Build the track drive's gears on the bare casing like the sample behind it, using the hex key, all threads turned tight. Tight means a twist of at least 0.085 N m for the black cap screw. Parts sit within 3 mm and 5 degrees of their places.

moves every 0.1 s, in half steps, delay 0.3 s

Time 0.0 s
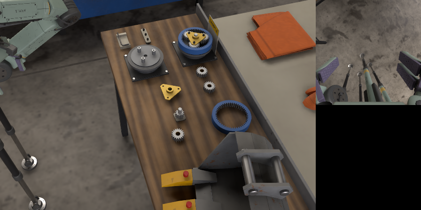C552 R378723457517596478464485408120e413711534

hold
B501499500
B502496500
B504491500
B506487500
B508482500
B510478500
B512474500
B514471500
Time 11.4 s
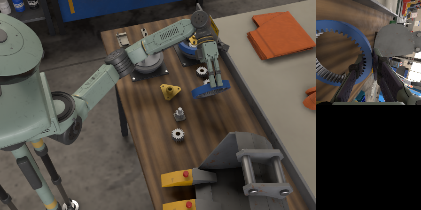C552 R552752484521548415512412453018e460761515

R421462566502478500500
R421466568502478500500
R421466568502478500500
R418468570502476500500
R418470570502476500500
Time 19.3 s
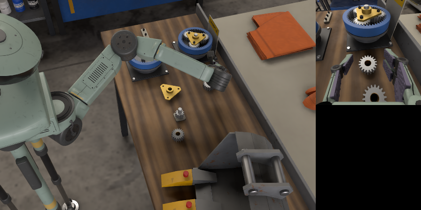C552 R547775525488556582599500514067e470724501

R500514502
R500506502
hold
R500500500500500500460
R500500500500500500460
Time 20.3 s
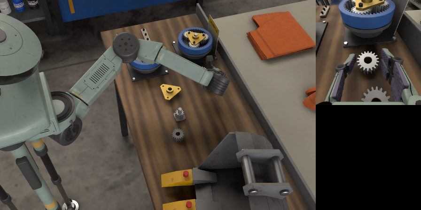C552 R547782526488556582599500514051e470728502

R500500500500500500490
R500500500500500500490
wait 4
R496472499498502500500
R488442497498506500500
R458420487494518500500
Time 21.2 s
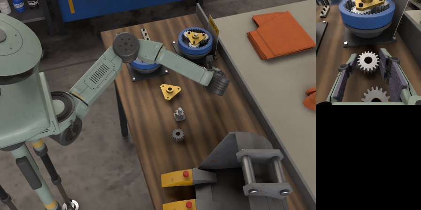C552 R547782526488556582599500514048e470728502

R426422481489530501500e390444544
R403428485489540501500e356472564
R391436497489542501500e336498567
R385446514494544500500e317508554
R381458527496544499500e308542548
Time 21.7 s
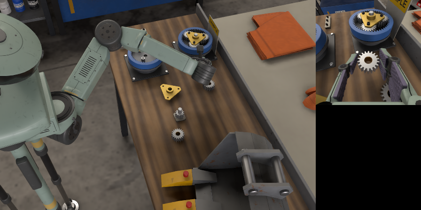C552 R536766523502561579600500497048e456717507

R382472540500542498500e302564532
R381482552503540497500e296576508
R383492561505540495500
R388498566507538496500
R398506567509532496500
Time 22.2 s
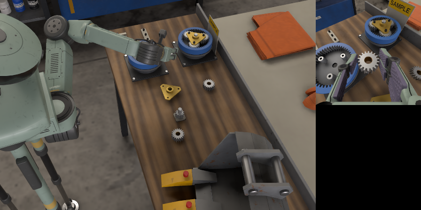C552 R506755528533563570591499458048e408724520

R412512560509526496500
R442522541505516495500
R474528520502508499500
R492522506
hold
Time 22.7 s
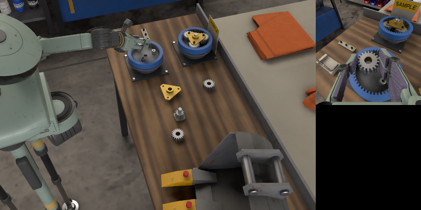C552 R479756545555557561574500433048e362749510

hold
hold
hold
R500504500
R500508500502500499500
R500508498
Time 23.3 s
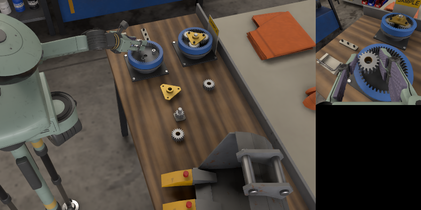C552 R477760546556557560573500432048e358755507

R500506500
R500504500
R500504500
R500504500
R500506500
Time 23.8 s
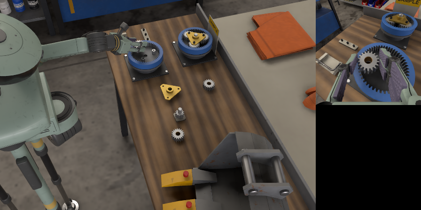C552 R477762546556556561573501432048e357757506

R500508500
R500508498
R500508498
R500510498
hold
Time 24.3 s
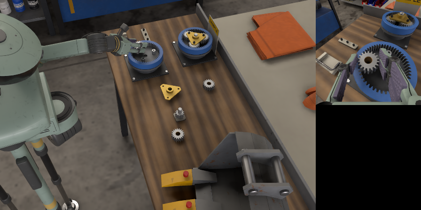C552 R477763546556556561573501432048e357758506

hold
hold
R500500500500500500510
R500498500500500500507
hold
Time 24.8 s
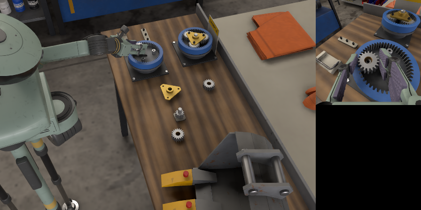C552 R477765546556556561573501432048e357759506

hold
hold
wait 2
R505474497
R517450490500500500503e519452513
R551460470500498500500
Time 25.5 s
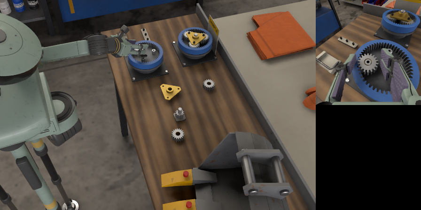C552 R477765546556556561573501432055e357759506

R587484452500496500505
R608502443500496500500
R613506438500496500503
R615510437500496500500
R613514436500496500503
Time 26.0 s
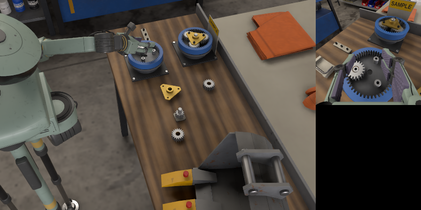C552 R488758540555556561574501433060e368748513

R610516440500496500500
R610520440500496500500
R611524438500496500500
R609526439
R607528439498498500500e634496477
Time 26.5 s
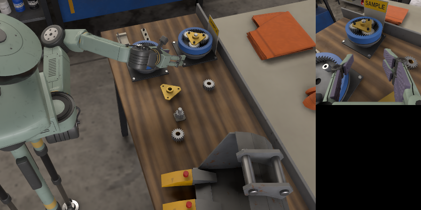C552 R518761524553556564577501436066e405738524

R596532446498496500500e617500472
R565536465500498500500
R531536483
R509522496
R502508499
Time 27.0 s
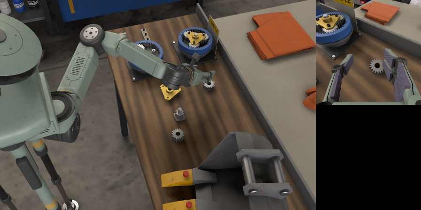C552 R546768509550557565579500439066e442735520

hold
hold
hold
hold
R500514502
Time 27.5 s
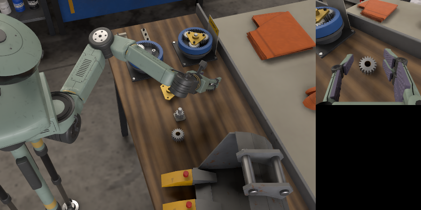C552 R550772506550556565579500439066e447737519

R501528504
R503534505
R503530505
R503528505
R503524503
R501516502
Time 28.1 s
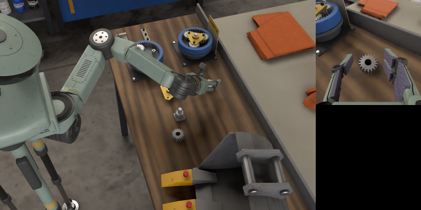C552 R551777507550557565579500439066e447740519

R500504500
hold
R500498500500498500460
R500500500500498500460
R500500500500500500460
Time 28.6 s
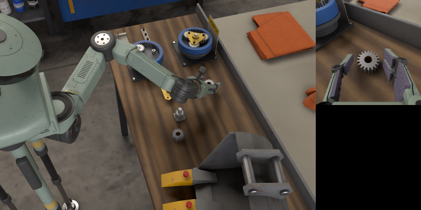C552 R551782508550557565579500439066e447742520

R500500500500500500460
R500500500500500500460
R500500500500500500490
R500500500500500500490
R500500500500500500490
